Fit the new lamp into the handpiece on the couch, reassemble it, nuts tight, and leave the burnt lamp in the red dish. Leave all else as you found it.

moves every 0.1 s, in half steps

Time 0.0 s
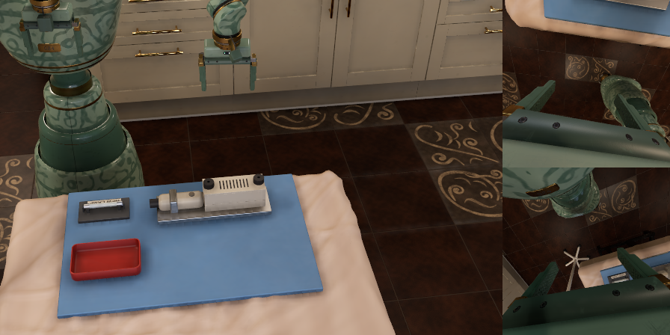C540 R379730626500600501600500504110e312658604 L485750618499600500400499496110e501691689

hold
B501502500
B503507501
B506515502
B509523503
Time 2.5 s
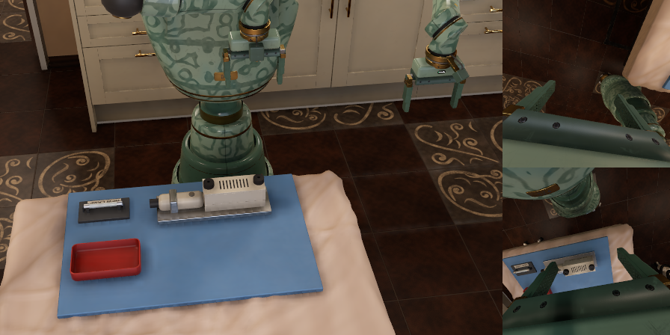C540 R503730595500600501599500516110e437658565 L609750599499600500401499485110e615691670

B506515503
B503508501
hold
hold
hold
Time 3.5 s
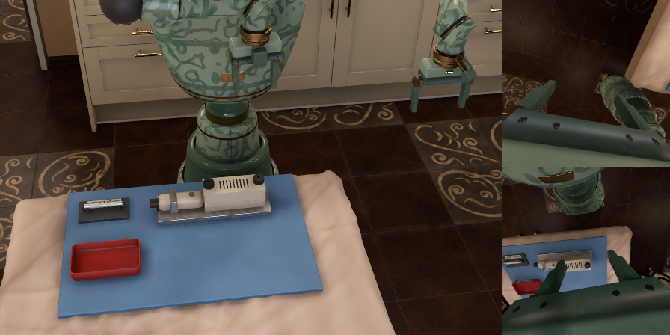C540 R500731591500600501595500530068e437660562 L612750599499600500401499485110e619691670

R423524448500462500469
R410526439499462502500e392546492
R401528434499460502500
R396532430499458502500
R394532429499458502500
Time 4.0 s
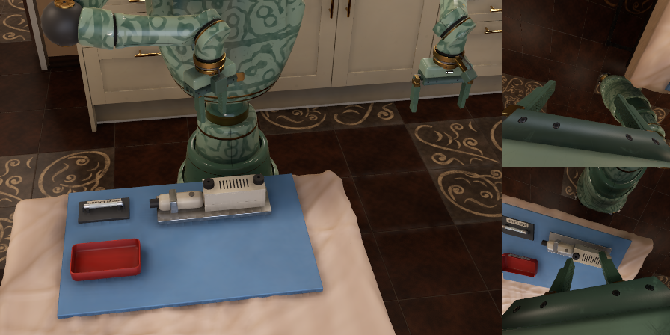C540 R475739573500600501577499564046e407672562 L612750598499600500401499485110e619691670

R394530429499456502500
R396530430497454501500
R398532430497454501500
R396530430499456502500
R394530429499456502500
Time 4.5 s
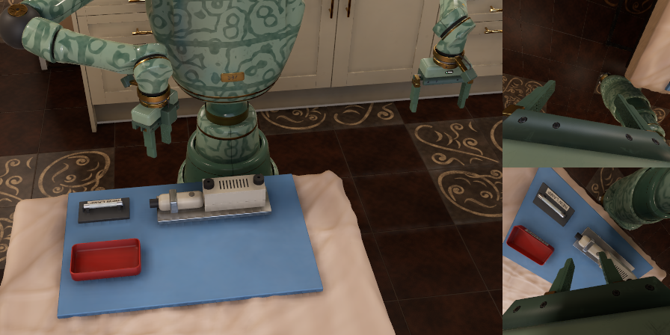C540 R450747556500600500547500588046e380681574 L612750599499600500401499485110e619691670

R398530430499456502500
R406528436499458502500
R415524441500458500500
R431520451500460500500
R444516462497462501500
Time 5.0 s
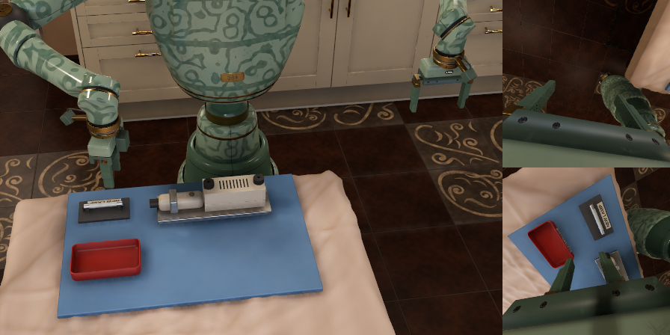C540 R424755538500600501505499600046e370686584 L612749598499600500401499485110e619691670

R459512472497464501500
R473506480500466500500
R486504491500480500500
hold
hold
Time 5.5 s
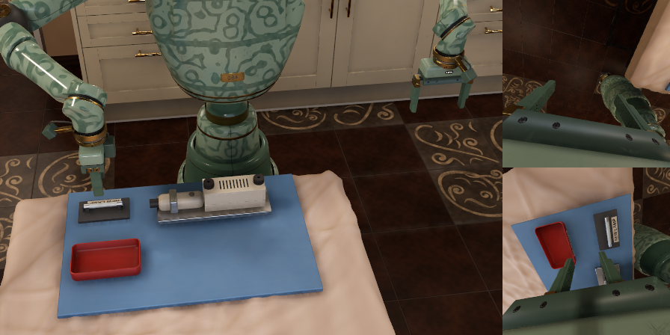C540 R419756535500600500486500599046e369687585 L612750598499600500401499485110e619691670

hold
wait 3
L496504500499504502500
R500498500 L491510501500508504500
L485518499499514508500e495520502
L476526495498522512500e492532499
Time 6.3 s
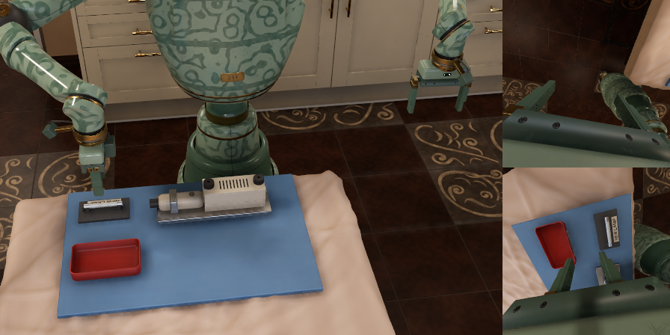C540 R419756535500600500486500599046e369687585 L611751598497600500401497489110e619693670

L466532494497528514500e490538498
L455538490494534515500e487544489
L441542480493542519500
L427542473490550522500
L411542465485558524500e478560468
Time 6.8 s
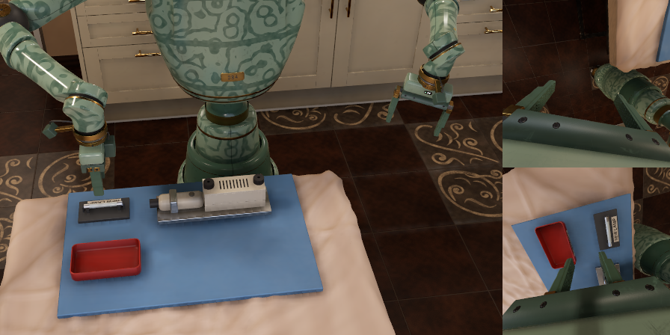C540 R419756535500600500486500599046e369687585 L596763594479598499406480528110e615705666

L398538458480566525500e475558457
L382532450476574523500e471556445
L369522445472580524500e466552430
L358512441468586522500e464546418
L351502443463592518500e460536406
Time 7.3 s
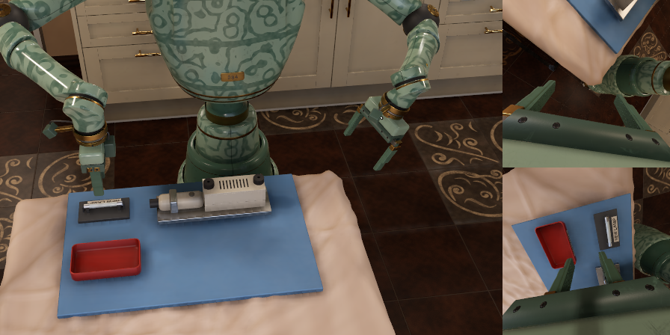C540 R419756535500600500486500599046e369687585 L562770580457590501455478587110e607720649

L347492446460598515500e459522397
L351484454457602512500e457508392
L360478463456602509500e454494394
L371476474456602505500e452480393
L387478482458600499500e453466397
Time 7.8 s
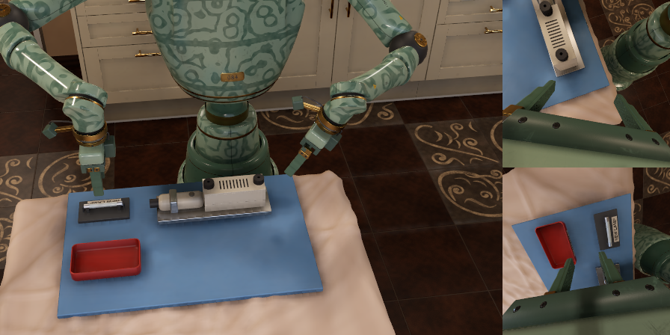C540 R419756534500600500486500599046e369687585 L523766569455589510549515586110e594721619

L405480486460598494500e451454401
L425484489464594489500e452446410
L445488493467588486500e454440421
L463492491469582484500e457436433
L479494488475574482500e461438445
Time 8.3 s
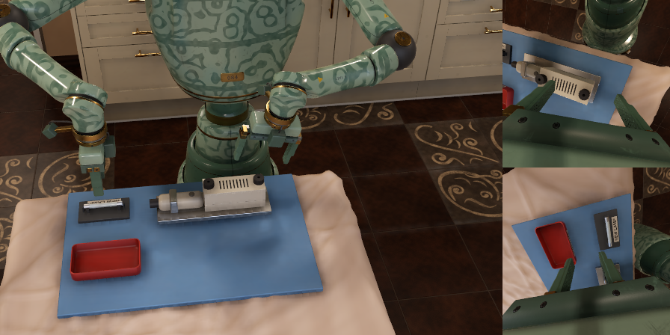C540 R419756534500600500486500599046e369687585 L505763566473596511595524517110e581706596

L490496488477566481500e463442455
L499496487482556480500e469446463
L505496487487546483500e474454473
L507496488490536486500e478462479
L508498490492524488500e486472486
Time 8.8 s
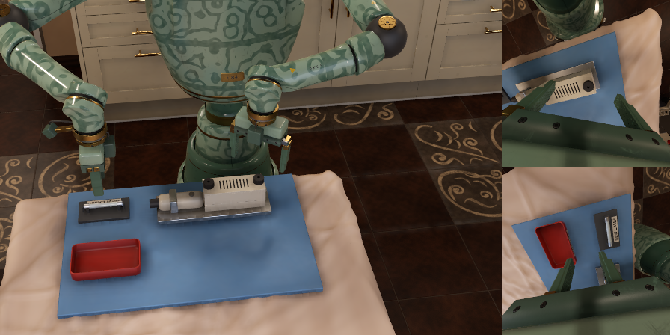C540 R419756534500600500486500599046e369687585 L504762562496600502591504458110e573692586

L507498494495514492500e490482492
L503498497499506497500
L500498500
hold
hold
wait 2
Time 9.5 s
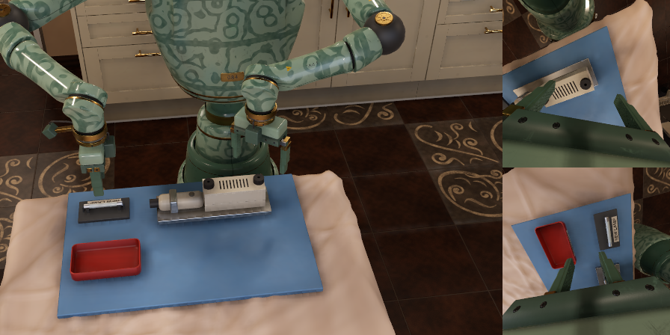C540 R419756535500600500486500599046e369687585 L504762561500600500588500452110e571690585

hold
hold
R502502501e499510502 L499502502
R502512501e499532502 L499512502e503518499
R499526502e499550504 L499524502e503536497
R500530500e499552504 L502528501e503540497
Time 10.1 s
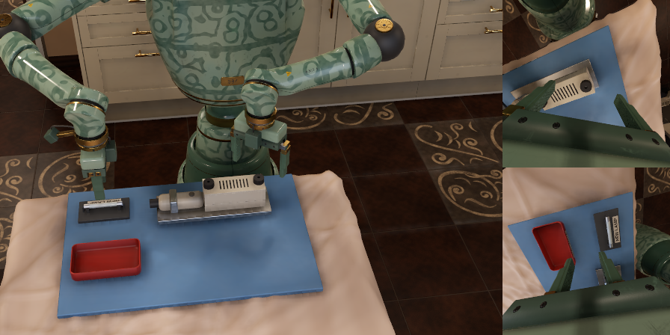C540 R419760535500600500486500599046e369693586 L504766561500600500588500452110e572694585

R500520500e499542504 L502520501e503530497
R499504502e499522504 Le501514498
hold
hold
hold
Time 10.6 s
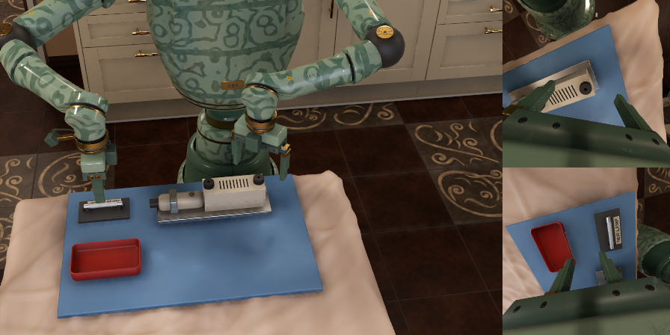C540 R419762535500600500486500599046e368699586 L504767561500600500588500452110e572698585

hold
L499510497500534500500
L497520497500568500460
L497524497500582500460
L497526497498588499460
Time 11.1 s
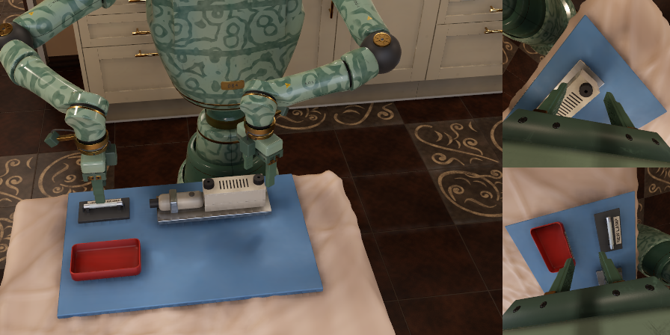C540 R419762535500600500486500599046e368699586 L504772560500600500555500416070e571702586

L498522499497586501465
L500516500500576500500
L502508501500546500500
L500502500500516500479
L499500502500502500500
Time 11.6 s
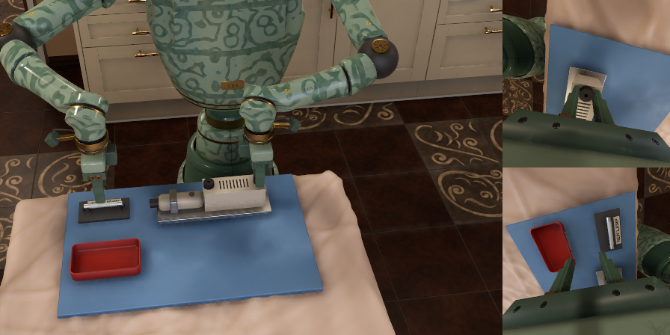C540 R419762535500600500486500599046e368699586 L504775560500600500512500401025e570707587

hold
hold
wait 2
L500498500500468500500
L500498500500434500500
L500498500500412500500
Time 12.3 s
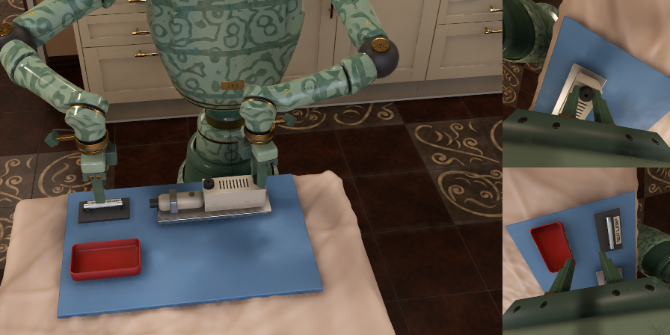C540 R419762535500600500486500599046e368699586 L504775560500600500543500410025e570706587

L500498500498400499500
L500498500498392499500
L500498500498392499500
L500498500498392499500
L500498500498392499500
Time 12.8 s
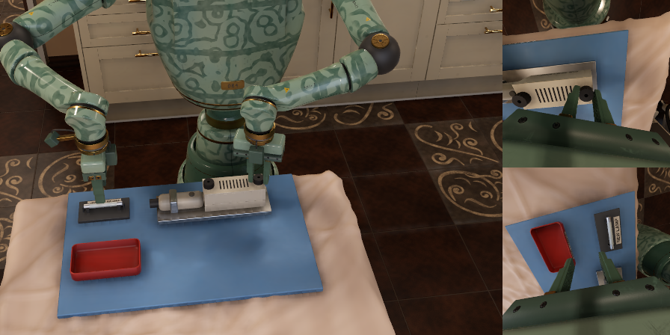C540 R419762535500600500486500599046e368699586 L504775560500600500599500489025e571703586

L500498500501390498500
L500498500501390498500
L500498500501392498500
L500498500501392498500
L500498500501392498500
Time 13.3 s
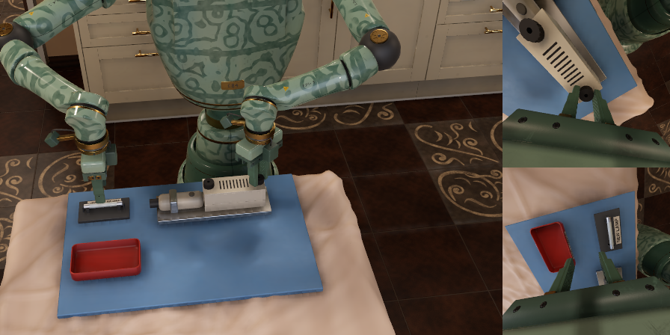C540 R419762535500600500486500599046e368699586 L504775560500600500560501580025e570700584

L500498500501390498500
L500498500501390498500
L500498500501390498500
L500498500500392500500
L498498499500392500500
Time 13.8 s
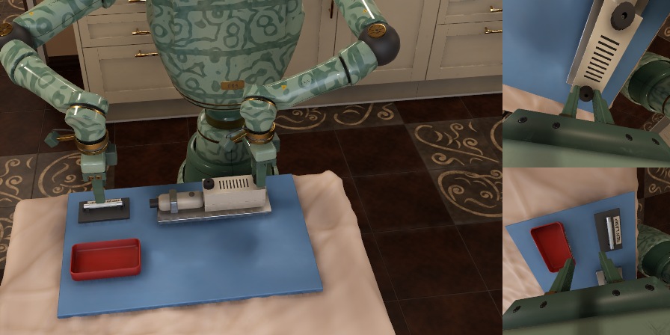C540 R419762535500600500486500599046e368699586 L504775560500600500463500593025e569696583

L498496499500392500500
L498496499500390500500
L498496499500392500500
L498496499500392500500
L498496499500392500500
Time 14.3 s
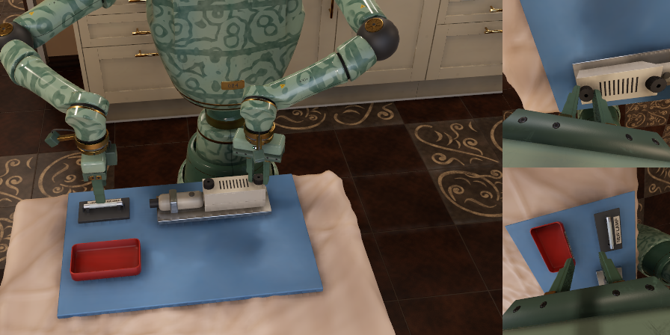C540 R419762535500600500486500599046e368699586 L504775560500600500401500515025e568692582

L498496499500392500500
L498496499500392500500
L498496499500392500500
L497496501500404500500
L496496500500420500500
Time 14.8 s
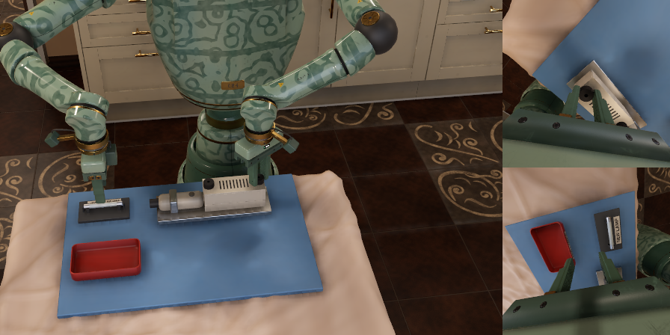C540 R419762535500600500486500599046e368699586 L504775560500600500431500428025e566687581

L496496500500454500500
hold
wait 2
L499500502500500500500
hold
hold
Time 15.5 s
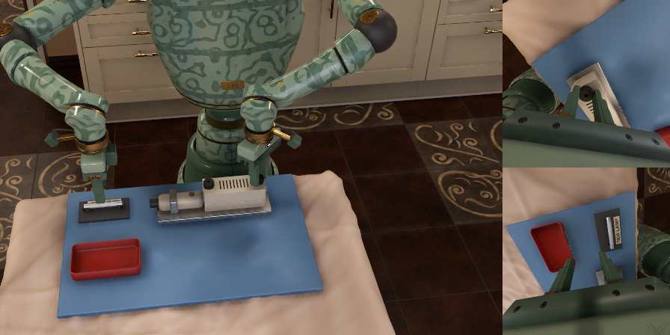C540 R419762535500600500486500599046e368699586 L504775560500600500442500419025e566686581

hold
L500500500500500500500
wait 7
L498498499500532500510
L498496499500566500508
L497498501500592500500
L499500502500610500500
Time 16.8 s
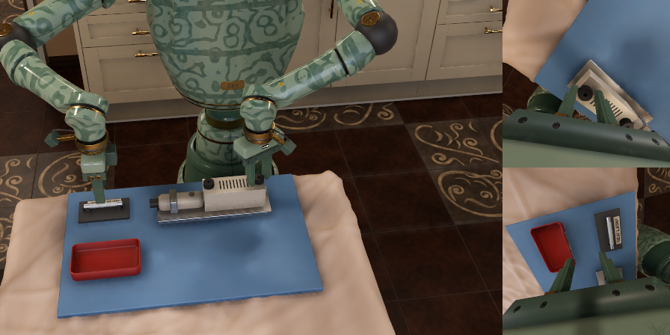C540 R419762535500600500486500599046e368699586 L504774560500600500413500451033e567688581

L499500502500618500500
L500498500500618500500
L500500500500618500500
L502500501500618500500
L501500503500616500500
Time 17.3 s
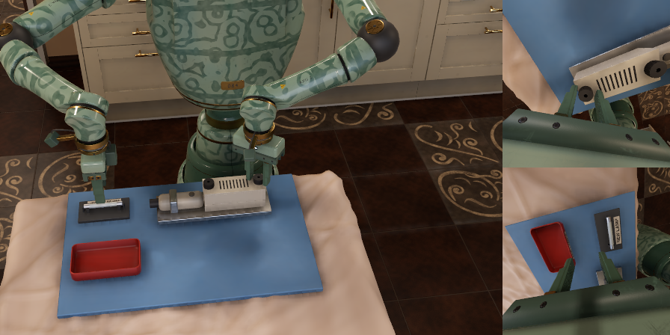C540 R419762535500600500486500599046e368699586 L504774560500600500418500557033e568693582

L499498502500618500500
L499500502500618500500
L500500500500618500500
L502500501500616500500
L502498501500618500500
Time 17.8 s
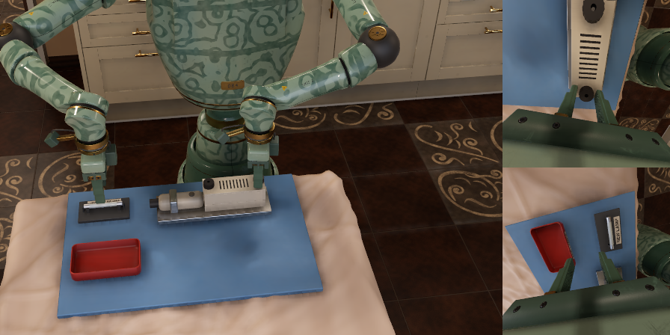C540 R419762535500600500486500599046e368699586 L504774560500600500515500599033e569698584

L500498500500618500500
L500500500500618500500
L500500500499618502500
L500500500499618502500
L501500503498618499500
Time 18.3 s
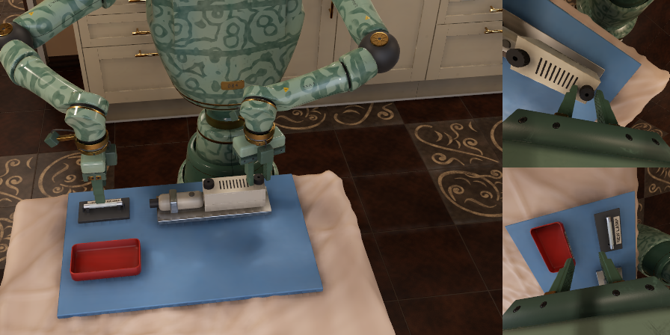C540 R419762535500600500486500599046e368699586 L504774560500600500595500530033e570702585

L499500502500618500500
L499500502500618500500
L500498500499618502500e501506503
L502500501500616500500
L502500501500616500500
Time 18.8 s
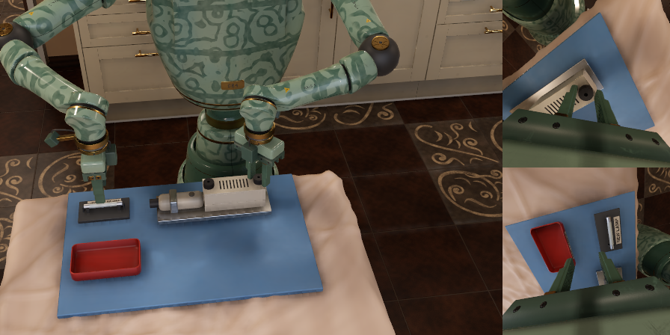C540 R419762535500600500486500599046e368698586 L504774560500600500569500428033e570705586

L499500502500602500500
L500498500500576500486
L500498500500516500500
L500498500500454500500
L500498500500412500500
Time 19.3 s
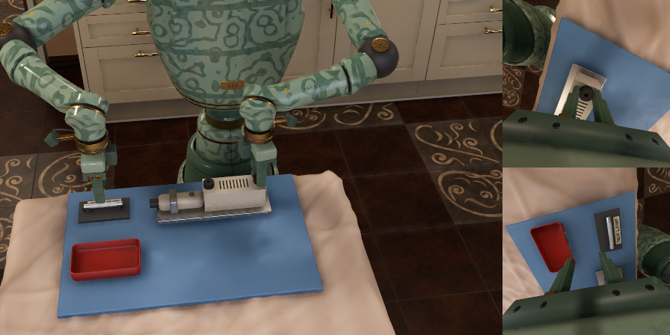C540 R419762535500600500486500599046e368699586 L504774560500600500537500407025e570706587

L500498500500390500493
L500498500498382499504
L500498500498382499500
L500498500500384500500
L500498500500382500500
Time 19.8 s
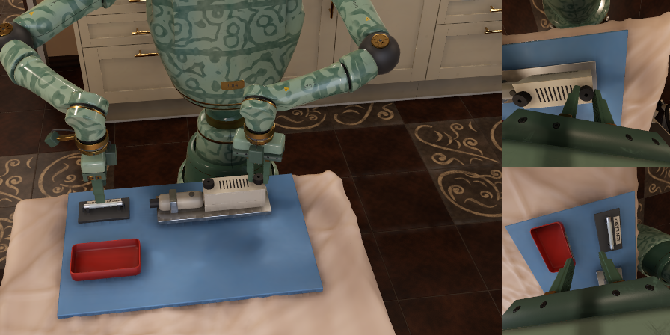C540 R419762535500600500486500599046e368699586 L504774560500600500598500479025e570703585

L500498500500382500500
L500498500500380500500
L500498500500382500500
L500498500501382498500
L498498499501384498500
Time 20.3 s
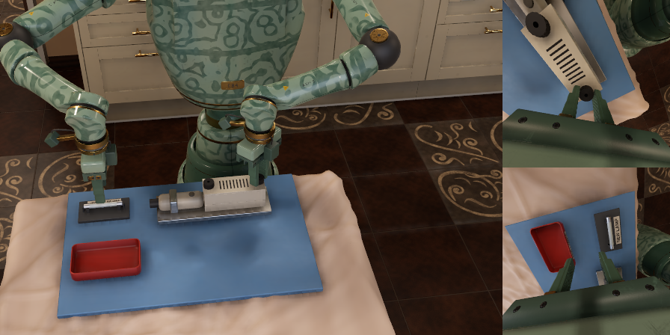C540 R419762535500600500486500599046e368699586 L504774560500600500562500579025e570699584

L498498499500382500500
L498498499500382500500
L498498499500384500500
L498498499500384500500
L498498499500382500500
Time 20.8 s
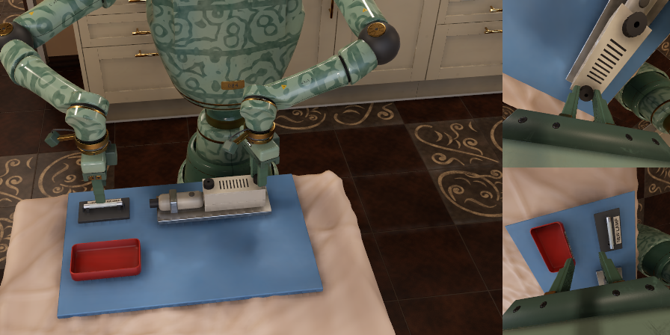C540 R419762535500600500486500599046e368699586 L504774560500600500447500585025e569695583

L498498499500380500500
L498498499500384500500
L498498499500384500500
L498496499500382500500
L498496499498382499500
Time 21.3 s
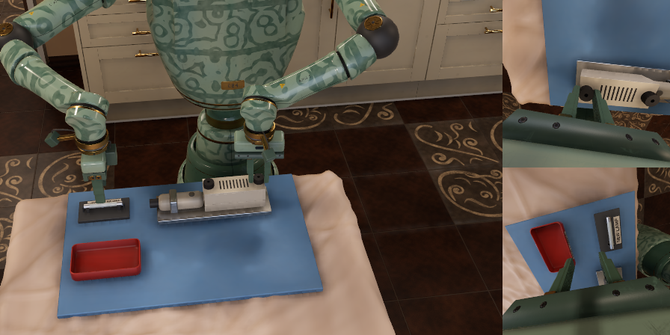C540 R419762535500600500486500599046e368699586 L504774560500600500401500489025e567690581

L498496499498384499500
L498496499500400500500
L496496499500420500500
L496496499500452500500
hold
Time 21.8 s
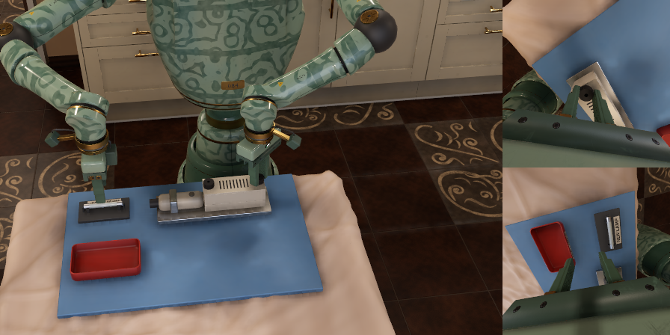C540 R419762535500600500486500599046e368699586 L504774560500600500440500420025e566686581

hold
hold
L500500500500500500500
hold
hold
hold
L500500500500500500500
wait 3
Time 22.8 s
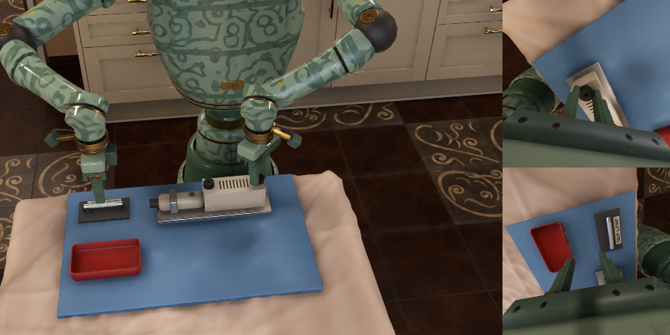C540 R419762535500600500486500599046e368699586 L504774560500600500442500419025e566686581

L498498499500534500510
L498498499500568500508
L498498499500592500500
L498498499500610500500
L498498499500618500500
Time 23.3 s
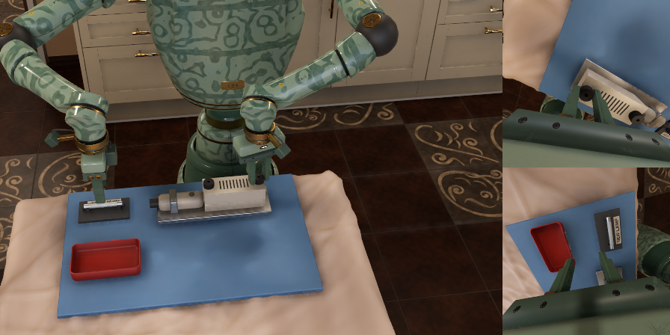C540 R419762535500600500486500599046e368699586 L504774560500600500404500471029e567689581

L498498499500618500500
L499500502500618500500
L501498503500618500500
L501500503500618500500
L500500500500618500500
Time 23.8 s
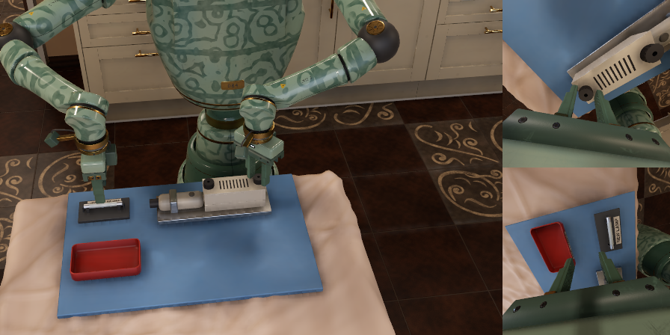C540 R419762535500600500486500599046e368699586 L504774560500600500432500573033e569694583

L500500500500618500500
L500498500500618500500
L501500503500616500500
L501500503500618500500
L500500500500618500500
